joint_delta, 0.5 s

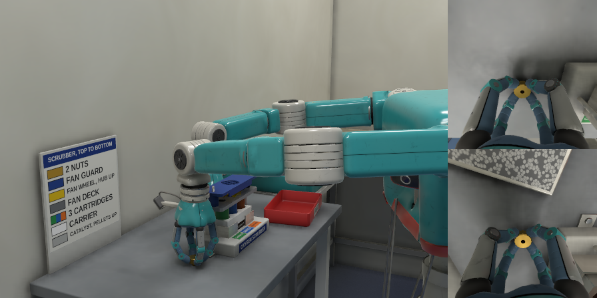R joints 86 27 -73 60 87 -86 -63, 578 -107 816, 0 1 -100, -38 93 1, 20, tips 0 -16 122, 18 0 122, 0 17 122, -15 0 122. L joints 89 36 -83 65 -85 80 -21, 582 158 818, 1 0 -100, 38 -92 1, 19, tips 0 16 122, 16 0 122, 0 -17 123, -16 0 123. Torso joints 343. Base. Camera 446 1161 1251, 7 -98 -20, -100 -7 -1

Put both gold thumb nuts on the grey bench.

R499499499499500500498505t500497500i503500500m500503500r497500500 L500500500500500500500505t500503500i503500500m500497500r497500500 B500500500
